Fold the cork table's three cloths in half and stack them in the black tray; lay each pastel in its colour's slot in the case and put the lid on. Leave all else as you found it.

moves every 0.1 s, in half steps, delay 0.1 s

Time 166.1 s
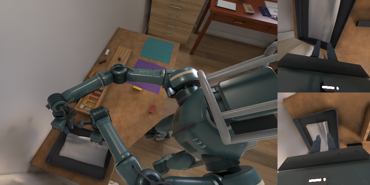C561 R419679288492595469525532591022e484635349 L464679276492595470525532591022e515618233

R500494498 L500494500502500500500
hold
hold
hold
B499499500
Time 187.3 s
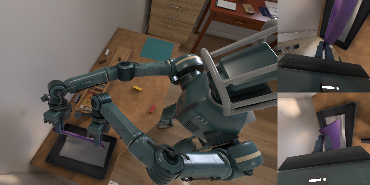C561 R417659279484579441521561576008e491630346 L463658266484579441521562576008e524606246

B518524500
B516521500
B514519500
B512516500
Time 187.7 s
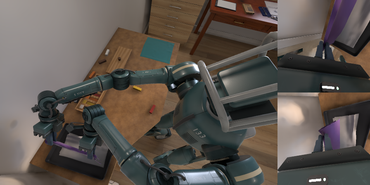C561 R412659268484579441521561576008e486629335 L458658255484579441521562576008e520606235

B510513500
B508510500
B506507500
hold
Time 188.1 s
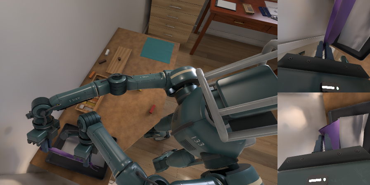C561 R410659262484579441521561576008e484630330 L456658249484579441521562576008e517606229

hold
hold
hold
hold
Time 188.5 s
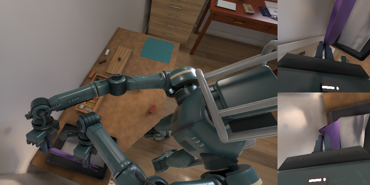C561 R410659262484579441521561576008e484630330 L456658249484579440521562576008e517606229

L500500500
hold
R500500500
hold
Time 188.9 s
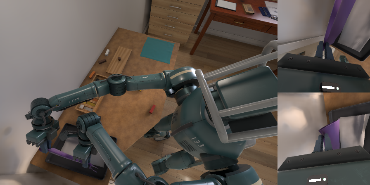C561 R410659262484579441521561576008e484630330 L455658249484579440521562576008e517606229

hold
hold
hold
hold
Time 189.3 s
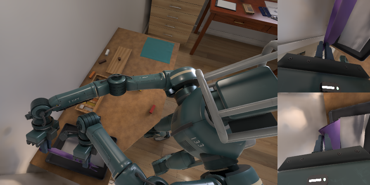C561 R410659262484579441521561576008e484630330 L455658249484579440521562576008e517606229

hold
hold
hold
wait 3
R499504494 L501506494
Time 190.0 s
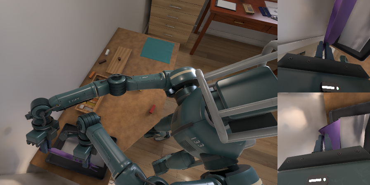C561 R410659262484579441521561576008e484630330 L455658249484579440521562576008e517606229

R499510486498500500500 L499512488
R499516480496500501500 L498518482
R501520479495500503500 L498520482498500500500
R501522479495498503500 L500524484
